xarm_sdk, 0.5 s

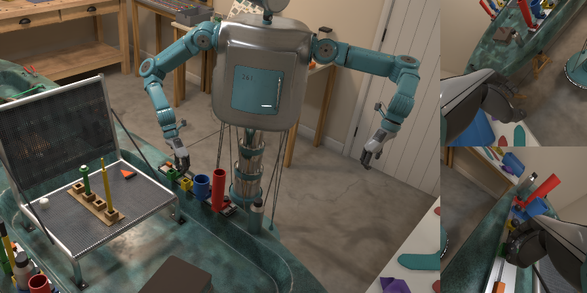R 326 -253 29, 0 0 -100, 70 71 0, 18, tips 8 29 123, 25 59 124, 6 64 126. L 364 459 245, -24 20 -95, -73 61 31, 40, tips 15 -19 124, 24 -74 125, 6 -74 126. Base. Camera 1652 123 1066, -82 -14 -55, -21 98 6
right.set_servo_cartesian([325.6, -252.7, 29.0, 179.9, -0.2, 135.2])
right.set_gripper_position(159)
right.move_thumb(7.6, 28.5, 123.3)
right.move_index(24.5, 59.2, 124.2)
right.move_middle(6.5, 63.7, 125.6)
left.set_servo_cartesian([363.6, 459.1, 245.4, 162.0, 0.1, -129.8])
left.set_gripper_position(352)
left.move_thumb(15.4, -19.2, 124.4)
left.move_index(23.5, -74.2, 125.4)
left.move_middle(6.0, -73.8, 125.6)
base.move(0.0, 0.0, 0.0)

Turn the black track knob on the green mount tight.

right.set_servo_cartesian([327.1, -254.1, 30.0, 180.0, -0.2, 128.1])
right.set_gripper_position(26)
right.move_thumb(21.2, 50.1, 116.8)
right.move_index(22.1, 50.7, 121.1)
right.move_middle(5.5, 50.3, 119.6)
left.set_servo_cartesian([363.9, 458.9, 245.2, 161.9, 0.1, -129.8])
left.move_thumb(15.5, -19.8, 124.0)
left.move_index(23.6, -74.2, 125.4)
left.move_middle(6.0, -73.2, 125.1)
base.move(0.1, -0.1, 0.0)
